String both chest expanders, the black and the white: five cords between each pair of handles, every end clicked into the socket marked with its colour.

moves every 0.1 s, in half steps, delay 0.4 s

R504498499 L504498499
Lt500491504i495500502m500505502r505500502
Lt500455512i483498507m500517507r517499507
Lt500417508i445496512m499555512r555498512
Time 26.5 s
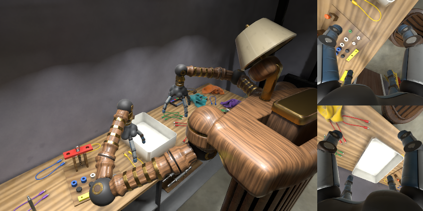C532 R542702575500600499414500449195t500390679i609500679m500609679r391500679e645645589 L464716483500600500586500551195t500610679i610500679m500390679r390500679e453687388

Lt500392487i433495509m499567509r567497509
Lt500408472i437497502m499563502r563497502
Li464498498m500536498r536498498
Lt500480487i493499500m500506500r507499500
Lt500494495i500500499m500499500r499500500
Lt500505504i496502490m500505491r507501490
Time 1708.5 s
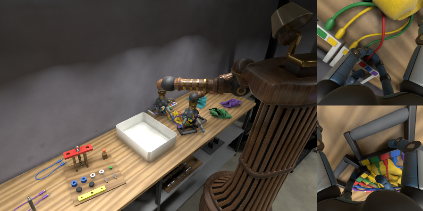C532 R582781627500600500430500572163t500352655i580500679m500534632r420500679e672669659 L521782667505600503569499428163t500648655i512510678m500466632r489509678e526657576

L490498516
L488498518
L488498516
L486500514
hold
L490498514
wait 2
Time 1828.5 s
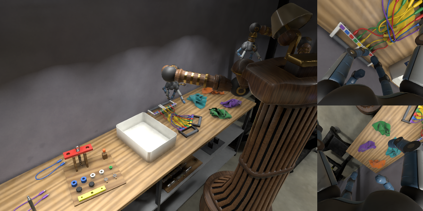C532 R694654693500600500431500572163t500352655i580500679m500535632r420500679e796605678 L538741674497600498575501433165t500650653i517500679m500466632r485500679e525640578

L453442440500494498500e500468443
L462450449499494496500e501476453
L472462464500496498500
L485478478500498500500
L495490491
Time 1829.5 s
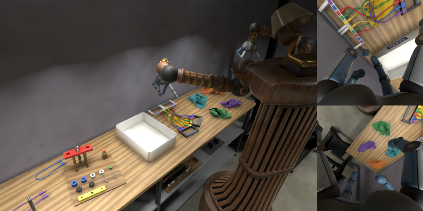C532 R694654693500600500431500572163t500352655i580500679m500535632r420500679e796605678 L518717649500600500581500441165t500650653i517500679m500466632r485500679e523625546

hold
R495502491
R483508478500498500500
R466516461500496500500
R452522447500496500500
R440526434500494500500e440496521
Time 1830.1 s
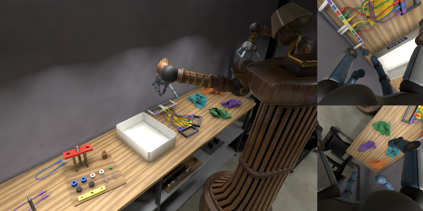C532 R694654693500600500431500572163t500352655i580500679m500535632r420500679e796605678 L518717649500600500581500441165t500650653i517500679m500466632r485500679e523625546

R430528425500494500500e431494522
R428530424500494502500e423498524
R428532424500492502500e416500522
R430532423498492502500e414500519
R430532423498494502500e410506517
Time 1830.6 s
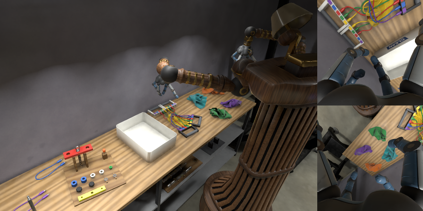C532 R681660680500600500428500569163t500352655i580500679m500535632r420500679e786605682 L518718649500600500581500441165t500650653i517500679m500466632r485500679e523625546

R430530423500494502500e403508514
R428530424500492502500e400508509
R428534426498492502500e400510505
R429538428498492502500e399514501
R430546438498492502500e401522499
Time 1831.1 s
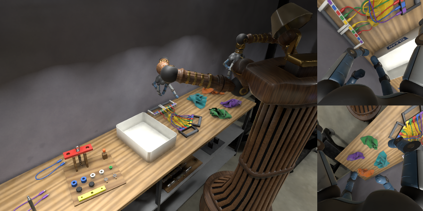C532 R660670658501600501424500565163t500352655i580500679m500535632r420500679e762603687 L518718649500600500581500441165t500650653i517500679m500466632r485500679e523625547

R432556447498492502500e407534498
R436566461500492502500e415542496
R442576474500492502500e427546497
R445580486500492502500
R449584495501492504500
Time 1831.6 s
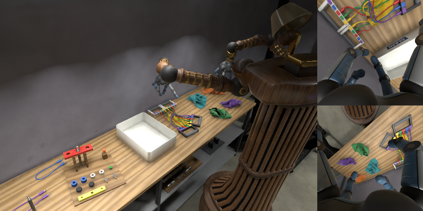C532 R639681640501600500419501559163t500352655i580500679m500535632r420500679e734605687 L518718649500600500581500441165t500650653i517500679m500466632r485500679e523625547

R451588499501492504500e451560497
R454588501500492502500e450560493
R454588501500494502500e452560491
R452588501501494504500e452560487
R452588501501492504500e453560485
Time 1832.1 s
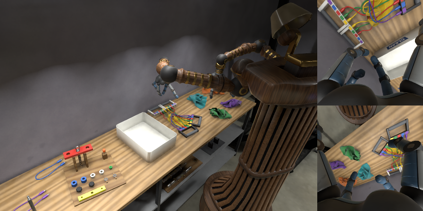C532 R623704634501600500415501553163t500352655i580500679m500535632r420500679e713618686 L518718649500600500581500441165t500650653i517500679m500466632r485500679e523625547

R452588501500492502500e455560482
R452588503500492502500e457562480
R452588503500492502500e456560476 Le499506506
R454588503501492504500e458560474
R458586502501494504500e459560472
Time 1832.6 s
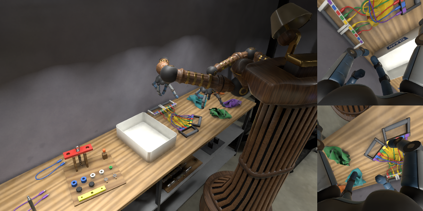C532 R608729634501600500411501546163t500352655i580500679m500535632r420500679e699633682 L518718649500600500581500441165t500650653i517500679m500466632r485500679e523625547

R468580503502496502500e466554473
R478576501502496502500e474554476
R490570503e487548484
R500562502e494540489
R502548502e499530492
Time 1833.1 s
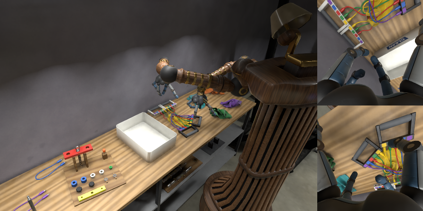C532 R595753634501600499409501540163t500352655i580500679m500535632r420500679e687649675 L518717649500600500581500441165t500650653i517500679m500466632r485500679e523625547

R502530500
R504514499500500502500
hold
hold
R502498500
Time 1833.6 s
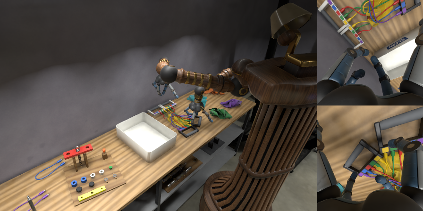C532 R593770635501600500408501539163t500352655i580500679m500535632r420500679e683660671 L518717649500600500581500441165t500650653i517500679m500466632r485500679e523625547

hold
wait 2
R502508498
R504520497
R503528495
R503532495
